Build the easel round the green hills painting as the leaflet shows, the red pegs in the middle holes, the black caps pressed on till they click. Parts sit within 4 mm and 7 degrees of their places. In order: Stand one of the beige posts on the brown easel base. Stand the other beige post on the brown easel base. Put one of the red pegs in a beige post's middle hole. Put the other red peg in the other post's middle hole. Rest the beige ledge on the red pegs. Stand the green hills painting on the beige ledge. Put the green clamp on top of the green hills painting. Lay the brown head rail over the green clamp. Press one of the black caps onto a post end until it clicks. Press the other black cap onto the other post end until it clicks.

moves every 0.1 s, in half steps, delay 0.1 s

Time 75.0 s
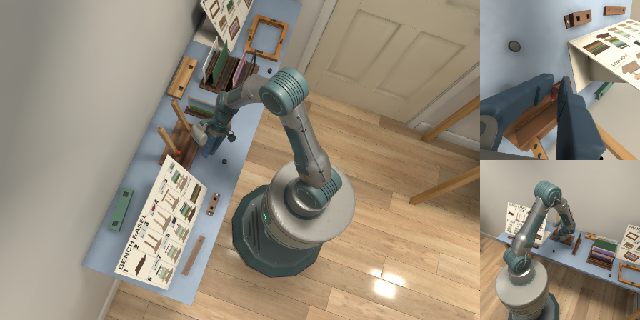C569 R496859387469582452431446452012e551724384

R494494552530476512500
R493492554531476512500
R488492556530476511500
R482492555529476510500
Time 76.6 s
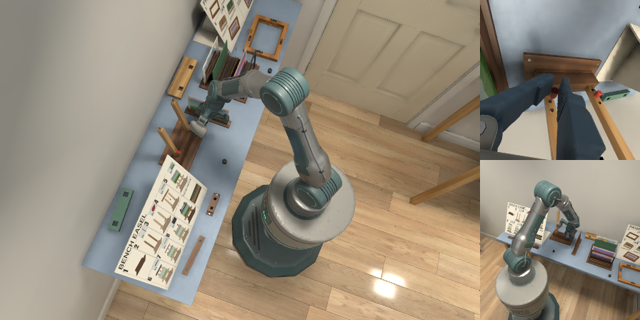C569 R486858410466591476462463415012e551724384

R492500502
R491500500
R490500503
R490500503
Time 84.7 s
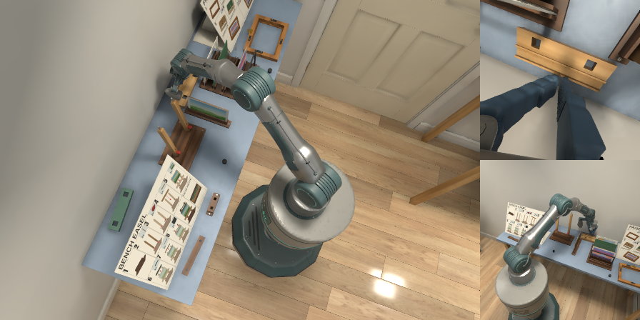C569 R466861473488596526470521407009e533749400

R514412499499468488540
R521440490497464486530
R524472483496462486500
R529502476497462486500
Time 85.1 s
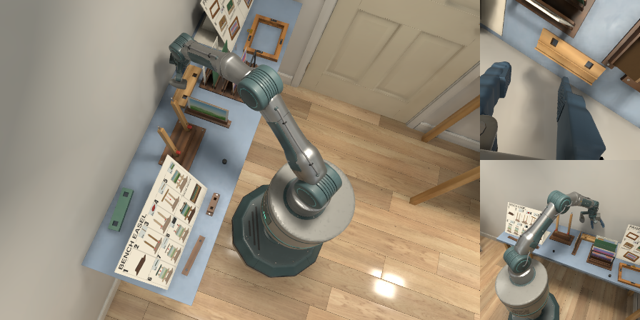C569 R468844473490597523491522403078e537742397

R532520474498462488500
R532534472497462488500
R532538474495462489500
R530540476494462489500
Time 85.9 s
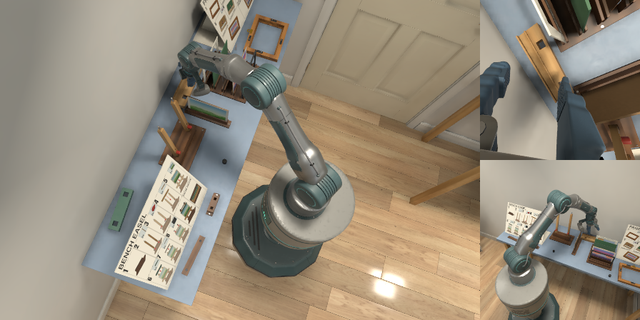C569 R480856464496599512549513414078e539742398

R513516498495462492500
R509512501495462494500
R507508504494462495500
R504506507494462495500
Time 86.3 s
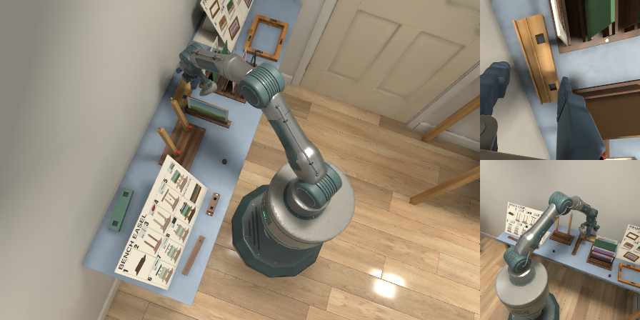C569 R481860464498600509568508427078e538744400

R504506510493462495500
R503508510493462495500
R502508510492462496500
R501518509493466497500
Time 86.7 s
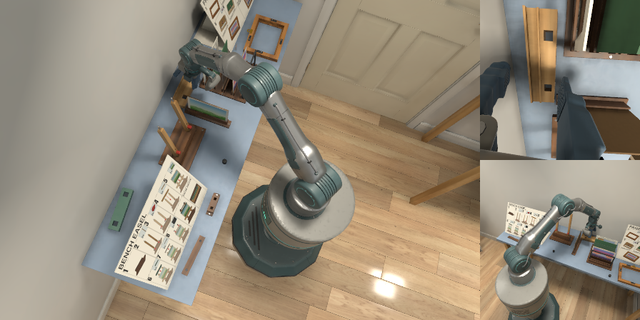C569 R482862467500600503586502448078e537748404

R500526509496472500500
R500522504498482501500
hold
R501496497500500500500
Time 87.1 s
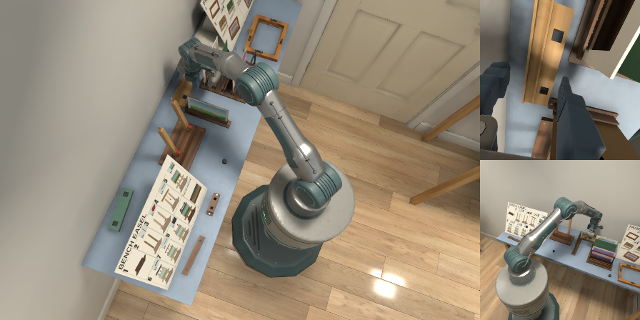C569 R482866468501600500594499466078e536753407

hold
hold
R497518499
R493538498
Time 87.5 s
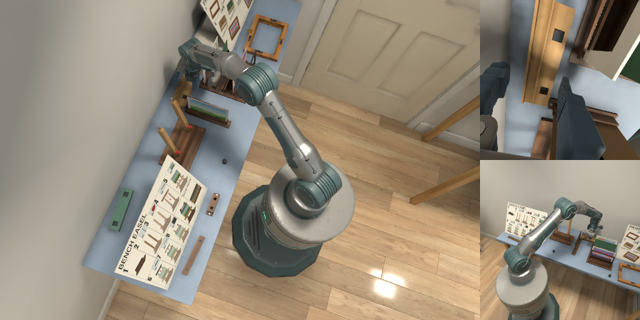C569 R481866468501600499594499466078e536754407

R493550498
R497546499501500502500
R501536497
R501530497
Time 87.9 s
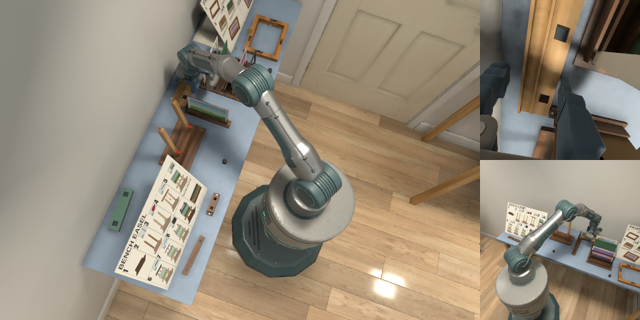C569 R480875469501600499594499466078e534759409

R497518499
R497512499500500500489
R497504499
hold
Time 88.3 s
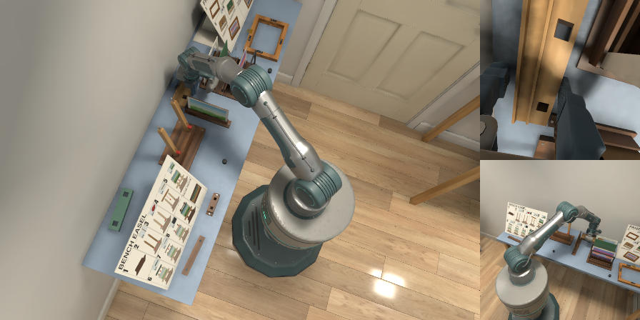C569 R480880468500600499594499466078e533762410

hold
hold
R500500500501500502485
hold
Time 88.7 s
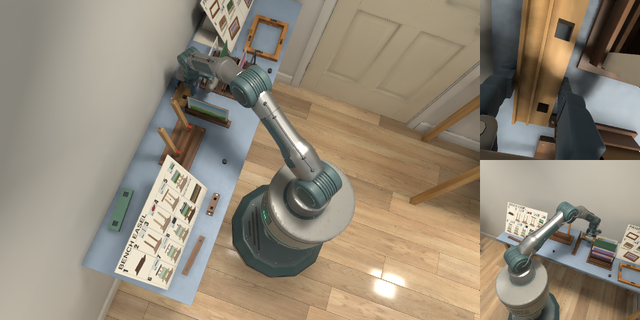C569 R479880468501600499594499466067e532762410

hold
hold
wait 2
R501482497
R499462496
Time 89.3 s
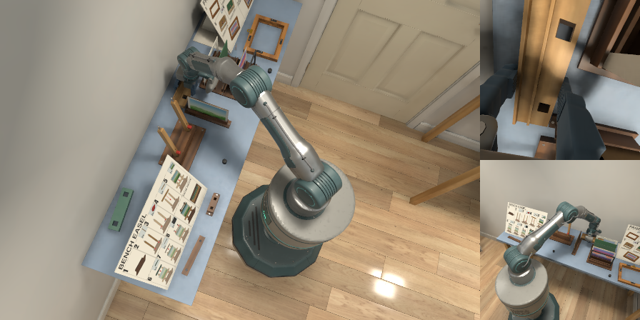C569 R479880469500600500594500466065e532762410

R494436494
R491418486
R486400479
R487390475
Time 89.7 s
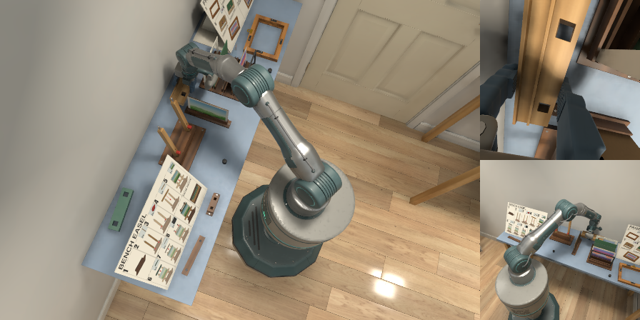C569 R478870468500600499594500466065e534757407

R488384472
R493384469
R498386465
R504388463
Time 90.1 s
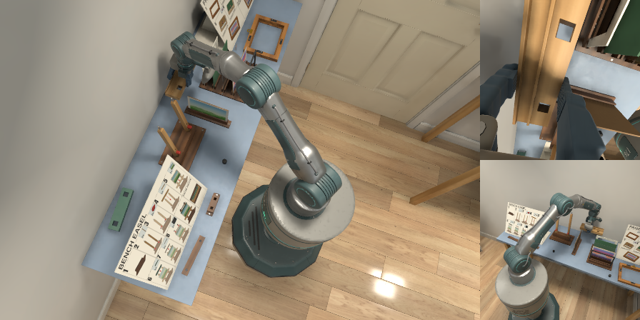C569 R475849462500600500594500466065e537745400

R512388462
R522388460
R535392462
R549398464
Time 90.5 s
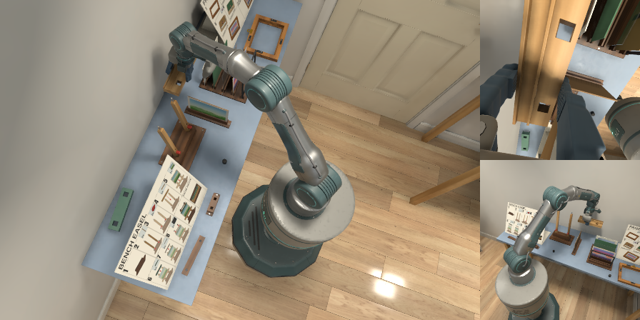C569 R477827455500600500594500466065e543733391

R567412468
R584430474
R603458485
R612484492
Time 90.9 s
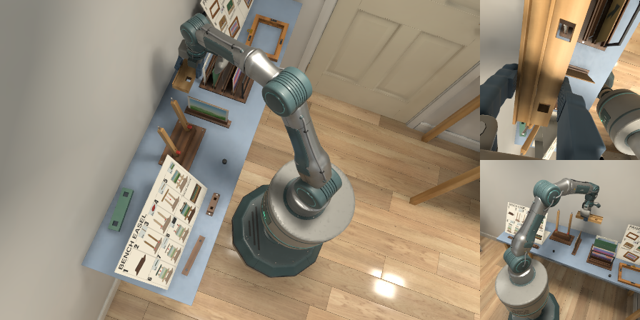C569 R489809449500600500594500466065e554721383

R616510497
R613526500
R610538499
R607546498
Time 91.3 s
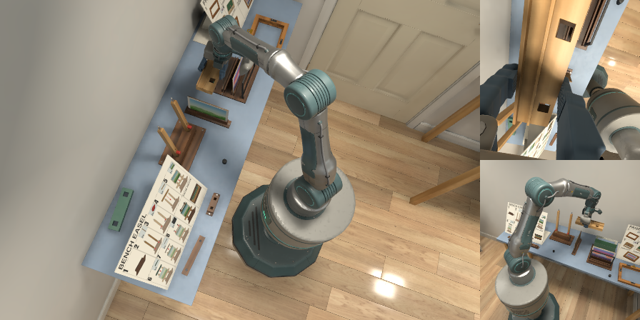C569 R511810448499600499594500466065e567714377

R604552493
R600556488
R596560483
R593564480
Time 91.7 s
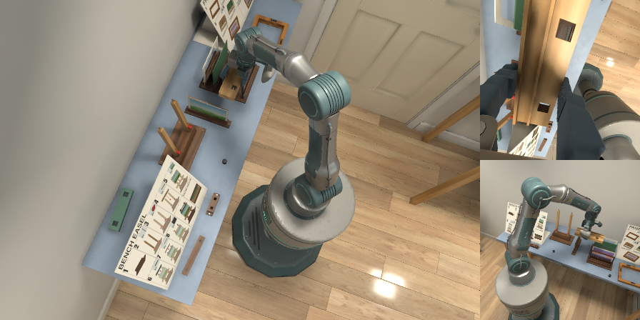C569 R534823447499600499594500466065e576711375

R587568476
R582572473
R573580468
R560588466
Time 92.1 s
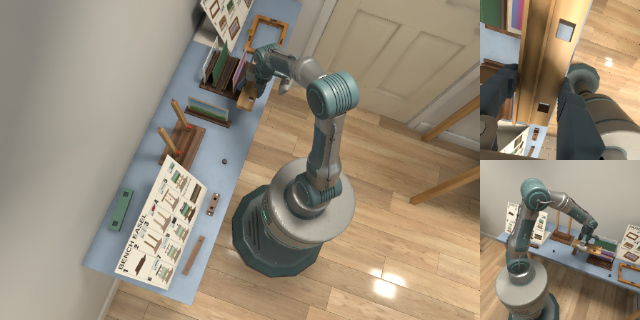C569 R551838442499600499594500466065e580711377

R537596468
R514604474
R491604482
R477600489502500499500
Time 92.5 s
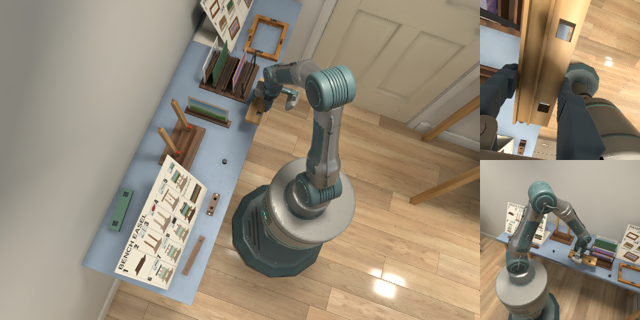C569 R557855437500600499594500466065e578715384

R475586496
R482570496
R490548497
R497534497
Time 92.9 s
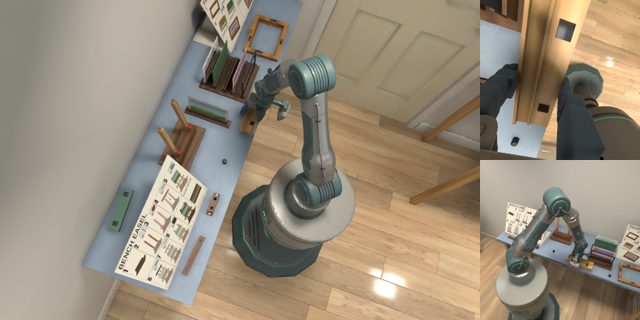C569 R553874436501600499594499466065e569724397

R499520498
R502512499
R502504499
hold
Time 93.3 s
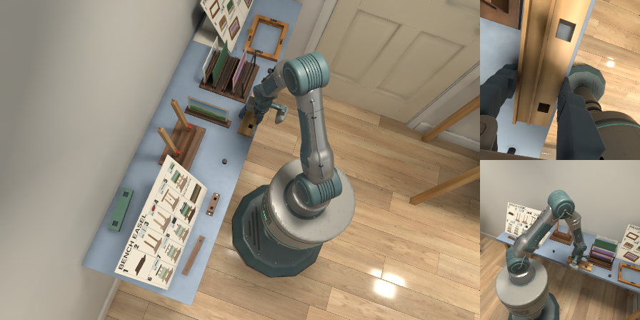C569 R552880435500600500594499466065e567728401

hold
R501498497
R501498497500500500510
R501498496500500500508
hold
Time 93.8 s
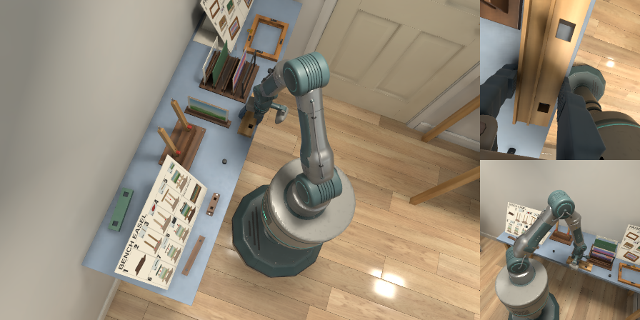C569 R552880435501600499594499466071e567728401

R501496497
hold
R506498498
R506496498
R506482498
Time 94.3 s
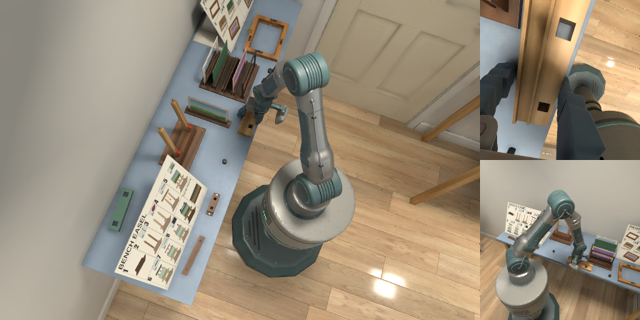C569 R552880435501600500594499466073e567728401

R502466499500502500500
R501454497500508500500
R501452497500518500505
R501462497500528500500
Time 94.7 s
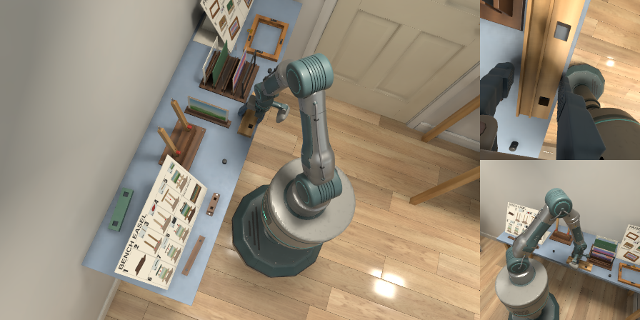C569 R553875435500600500593499464073e569724398

R501474497500536500500
R501486497500540500500
R501488497500540500500
R501492497500540500500
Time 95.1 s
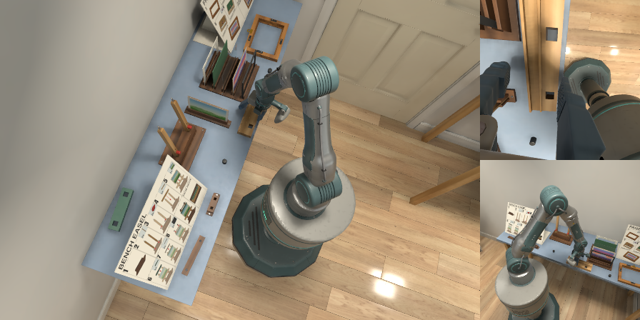C569 R553869435501600500583499444078e571721393

R500494497500540500500
R500494497500538500500
R501494496500538500500
R501496496500540500500
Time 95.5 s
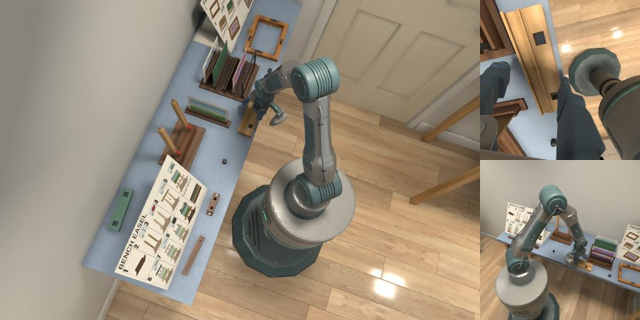C569 R552868435501600500564499423078e571720392

R501496496500540500500
R499496497499540502500
R499496497499540502500
R500496500502540501500
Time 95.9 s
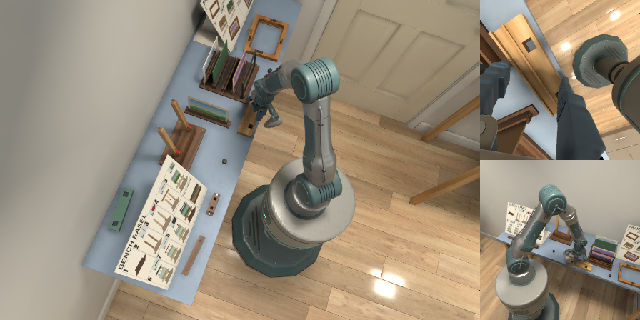C569 R552868434501600499540499408078e571720392

R498494499502538501500
R496490499500538500500
R496486501500540500500
R491480505500540500500
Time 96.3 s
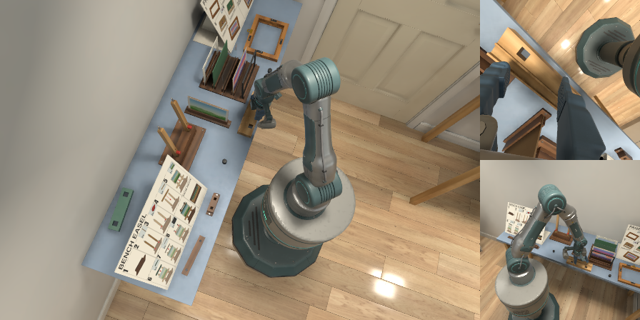C569 R551867434500600499513499401078e571720391

R488476507500540500500
R486476506500540500500
R487482507500540500500
R487486506500538500500
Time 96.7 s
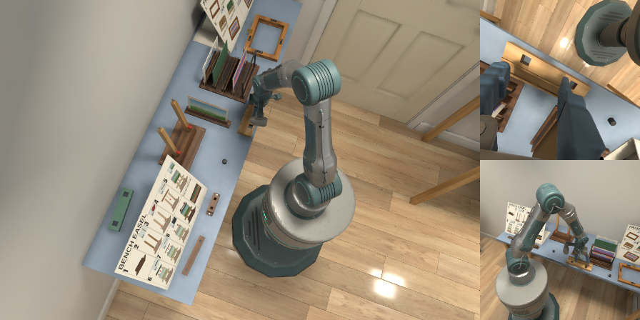C569 R549863436501600499481500402078e571718389

R489490507500538502500
R490492503501540502500
R493492503500540500500
R490492502500540500500
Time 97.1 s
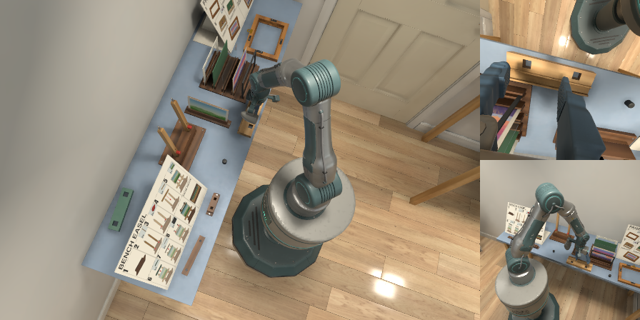C569 R546861437500600499458500409078e571718389

R491494505500540500500
R492496503500540500500
R492496503500538500500
R491496502501538502500
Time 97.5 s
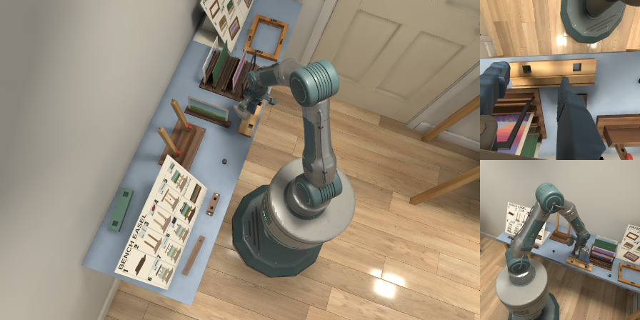C569 R544861438501600499434500425078e570719389

R493496501501540501500
R493496502500540500500
R493496502500540500500
R493498503500538500500
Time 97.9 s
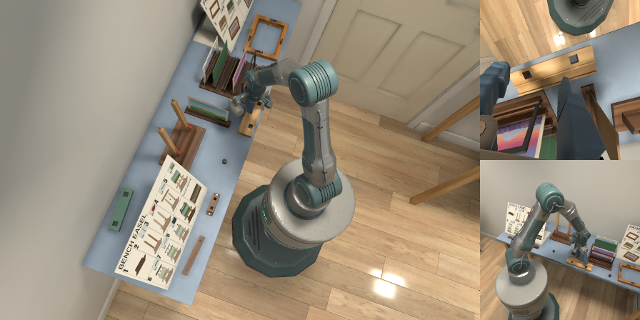C569 R542860439501600499414500448078e569719389

R492498502500538500500
R492498503500540500500
R492498503502540501500
R493498502502540501500
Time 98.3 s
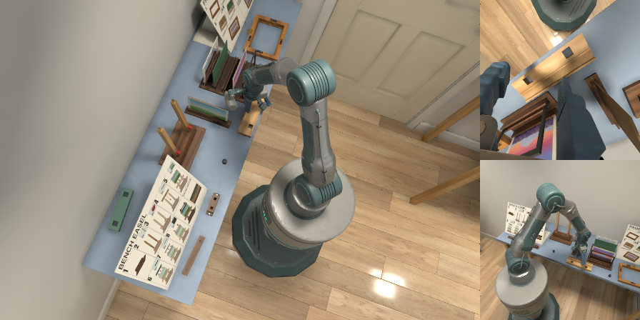C569 R540860440501600499404500471078e568720390

R494500501500540500500
R494502501500540502500
R494504501500538502500
R492504502500538500500
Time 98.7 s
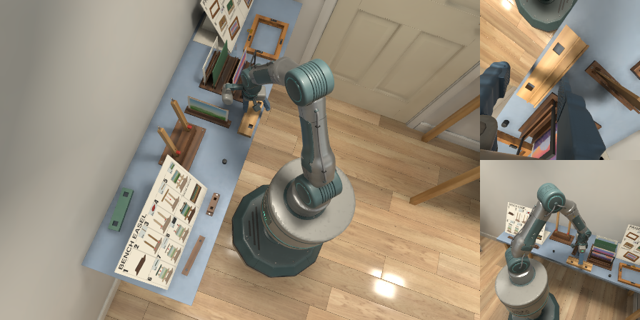C569 R539861440500600499400500499078e567720390

R492508500500538500500
R492516501502538500500
R494520501502534500500
R496514501500520500500
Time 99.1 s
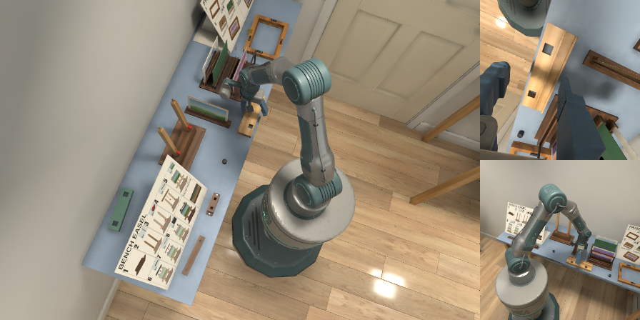C569 R537863441500600499403501526078e565722392

hold
hold
R503496497
hold
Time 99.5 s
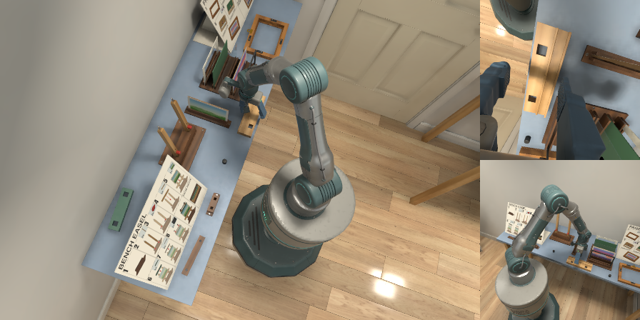C569 R536865441501600499406501534078e564723393

R504510499
R504530499501500502500
R504546499
R504550499
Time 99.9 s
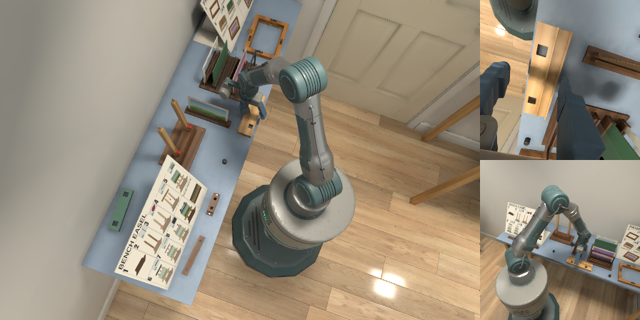C569 R537868441500600499406500534078e563725395

R504544499
R503536497
R503526497
R503516497
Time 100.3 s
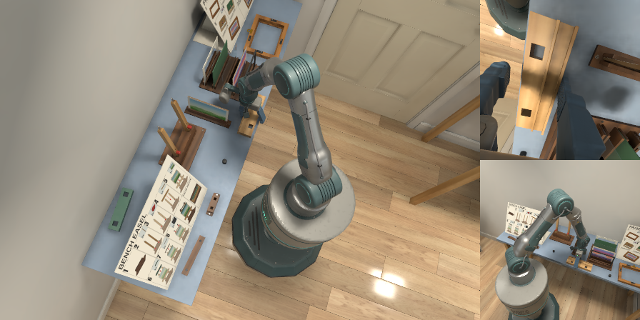C569 R537877441500600499406500534078e560730401

R506508498502500499489
R506502498
hold
hold
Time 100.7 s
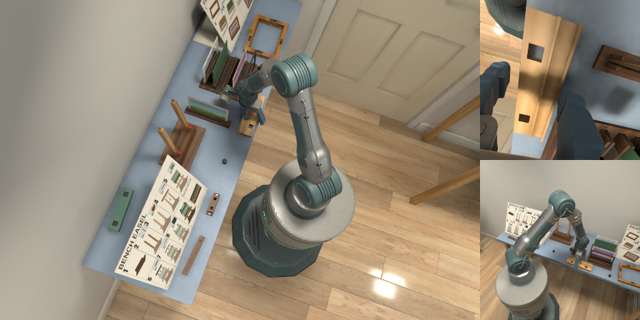C569 R538880441500600500406500534078e560731402

R503498497500500500485
hold
hold
hold
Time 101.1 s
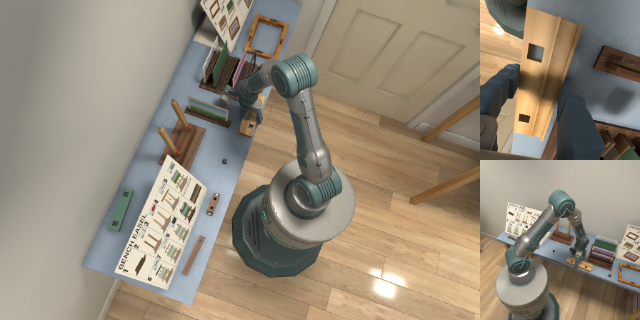C569 R538880441500600500406500534063e560731402

hold
R502482499
R504462499
R513438502501502502500
R523422500500504500500
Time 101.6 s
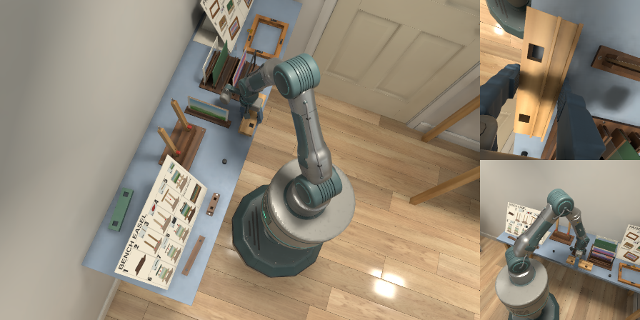C569 R538876441500600500406500534063e561729400

R535408498500502500500
R541398491499496498500
R536394478499486498500
R526396467497476499500
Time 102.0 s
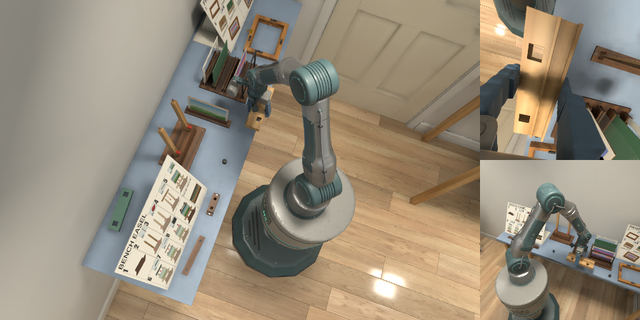C569 R545858440500600500406500534063e570719389

R510410459497466499500
R498424457498462499500
R488440455495460497500
R484446458496460499500
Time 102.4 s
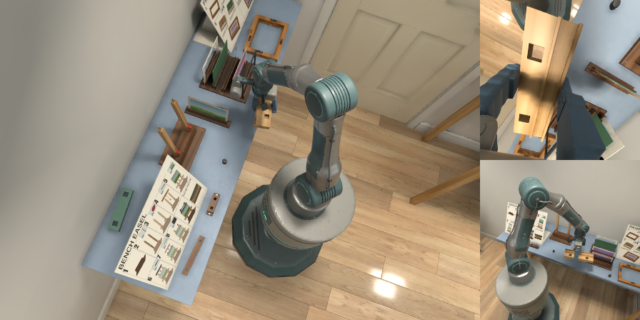C569 R546841432500600499401500511063e577710374

R481454461496458498500
R482456462496460500500
R480462465496460500500
R481462465498460500500
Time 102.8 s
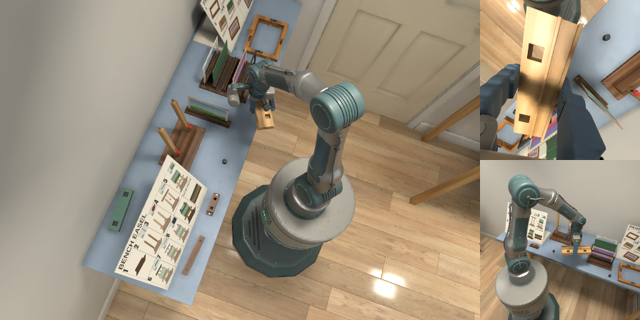C569 R542832425502600497401501483063e580708365

R480466467498460500500
R480466467496460499500
R479468471496460500500
R480468471496460500500
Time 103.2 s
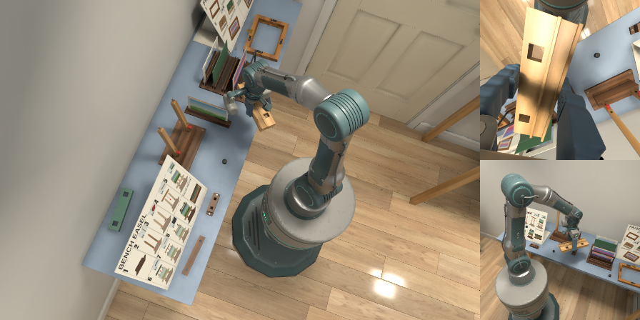C569 R538826418503600496410501456063e581706359

R481470472496462500500
R480470473498462499500
R479472475497460500500
R478472476497460500500
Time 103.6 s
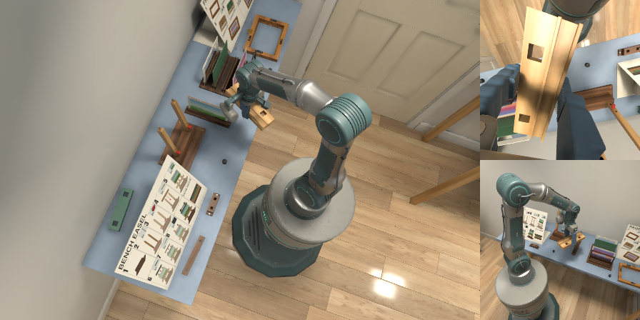C569 R533820413505600495426500433063e582705355

R479474479494460500500
R479474479496462498500
R478474481497462500500
R478474481497460499500
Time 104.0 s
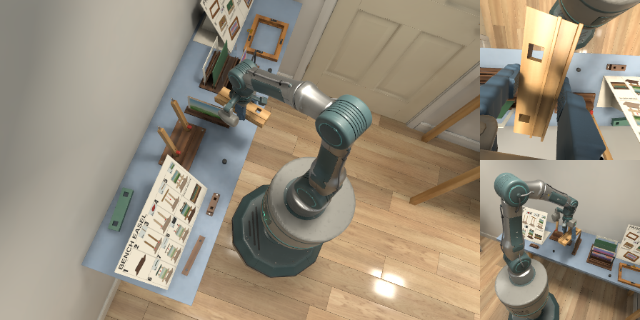C569 R529816409507600493447498415063e582705354

R478474482496460500500
R477474484496460500500
R476476488496462501500
R476476489496462501500
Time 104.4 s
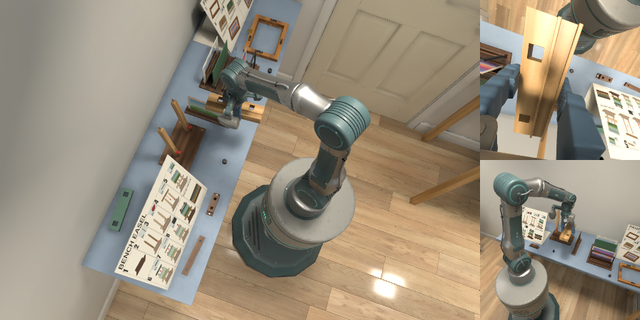C569 R524811406509599493473495404063e581705353

R473478490496460501500
R472476490496460501500
R471478493494460501500
R474478492494462500500
